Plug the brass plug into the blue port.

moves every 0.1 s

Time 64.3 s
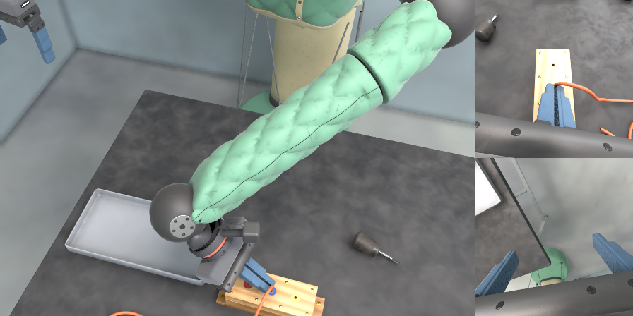C551 R395638426500600500411500546110e363599548 L509688330564574478455512412002e574600408

hold
hold
L501497501
L501497501499500500525
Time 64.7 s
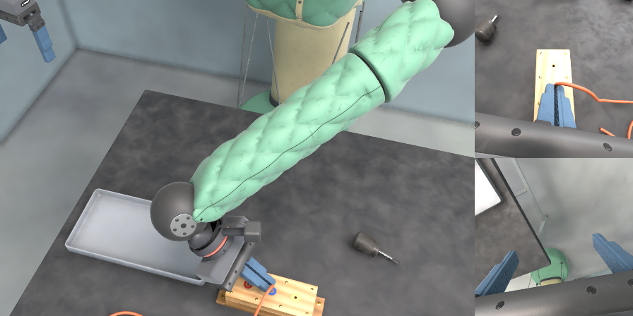C551 R395638427500600500411500546110e363599549 L509687331563574478455512412002e575600408

L501499501
L501500501
hold
L499498501
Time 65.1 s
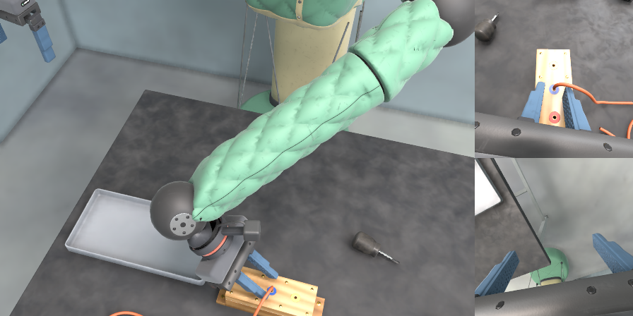C551 R395638427500600500411500546110e363599549 L509687331563574477455511411027e575600408

L494491503
L488483506
L480473509
L473466510
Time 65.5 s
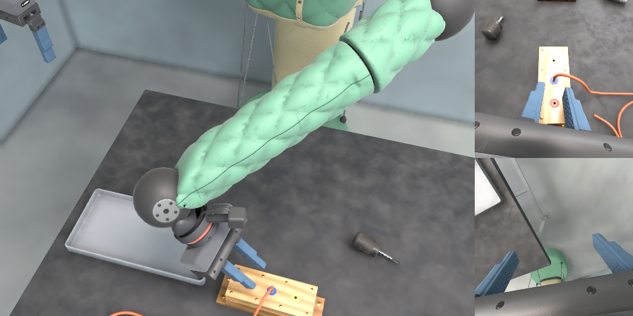C551 R395638427500600500411500546110e363599549 L502679333563574477455511412027e571598409

L473466510
L478472509e470498507
L488483506
hold
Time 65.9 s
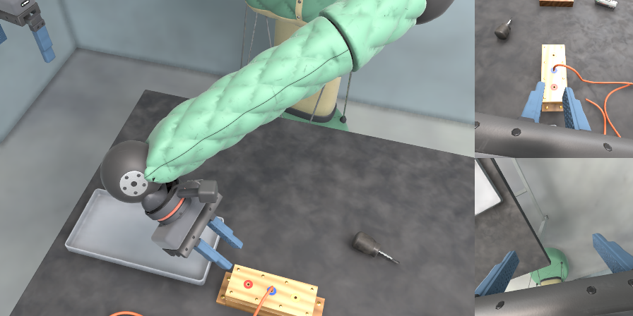C551 R395638427500600500411500546110e363599548 L494670336564574477455511411027e564593412

hold
L502499500
hold
hold
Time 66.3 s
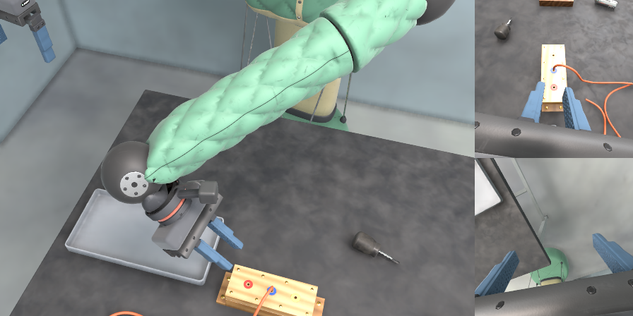C551 R395638427500600500411500546110e363599549 L494670336563574477455512412027e564593412

hold
L501498501
hold
hold
